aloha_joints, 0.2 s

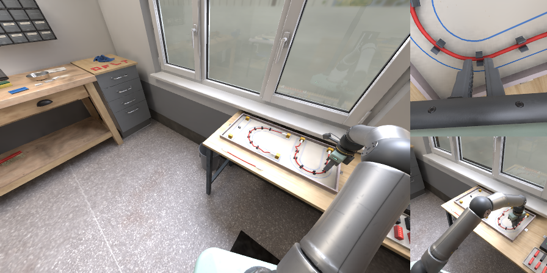R joints 35 49 8 71 -6 61 -74, 590 -331 47, 0 1 -100, 73 -69 -1, 15. Torso joints 350. Base. Camera 14 169 659, 72 17 -67, 23 -97 0
[0.618, 0.853, 0.133, 1.234, -0.111, 1.068, -1.288, 0.13, 0.350, 0.000, 0.000, 0.000]

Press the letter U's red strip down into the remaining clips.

[0.617, 0.869, 0.132, 1.246, -0.114, 1.038, -1.288, 0.13, 0.350, 0.000, 0.000, 0.000]
